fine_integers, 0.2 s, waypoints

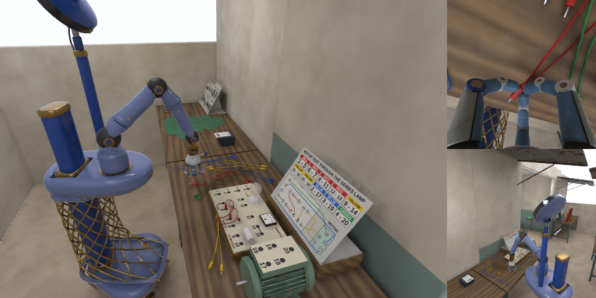R 436 161 48, -1 0 -100, 19 -98 0, 7, tips 0 -14 131, 8 7 130, -6 8 130. Base. Camera 641 -1081 909, -2 88 -48, 100 3 1
43581,16109,4784,31272,2986,-95,692,0,-1354,13135,824,706,13015,-627,777,13013,0,0,0

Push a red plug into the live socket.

43582,16122,5511,31256,2983,-161,0,0,-266,12501,-77,-44,12265,72,-73,12264,2,4,1
